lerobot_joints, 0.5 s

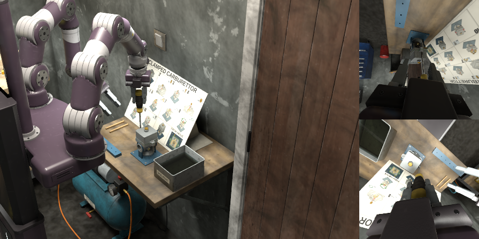R joints -32 26 23 85 0 45 166, 426 41 257, 0 0 -100, -72 70 0, 30. L joints 24 19 46 115 -86 -46 162, 361 145 190, 34 -64 -69, 94 25 23, 50. Torso joints 856. Base. Camera -500 -1341 1255, 53 64 -55, 77 -63 0
{"right_j1.pos": -32.0, "right_j2.pos": 26.3, "right_j3.pos": 23.5, "right_j4.pos": 85.2, "right_j5.pos": 0.2, "right_j6.pos": 44.9, "right_j7.pos": 165.9, "right_grip.pos": 32, "left_j1.pos": 23.6, "left_j2.pos": 18.9, "left_j3.pos": 46.2, "left_j4.pos": 114.9, "left_j5.pos": -85.6, "left_j6.pos": -46.4, "left_j7.pos": 161.6, "left_grip.pos": 54, "t1.pos": 856.2, "forward.pos": 0.0, "left.pos": 0.0, "turn_left.pos": 0.0}

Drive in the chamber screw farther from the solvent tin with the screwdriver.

{"right_j1.pos": -32.3, "right_j2.pos": 25.9, "right_j3.pos": 23.1, "right_j4.pos": 84.9, "right_j5.pos": -0.1, "right_j6.pos": 46.2, "right_j7.pos": 117.1, "right_grip.pos": 0, "left_j1.pos": 23.6, "left_j2.pos": 18.8, "left_j3.pos": 46.2, "left_j4.pos": 115.0, "left_j5.pos": -85.6, "left_j6.pos": -46.4, "left_j7.pos": 161.6, "left_grip.pos": 54, "t1.pos": 856.4, "forward.pos": 0.0, "left.pos": 0.1, "turn_left.pos": 0.0}
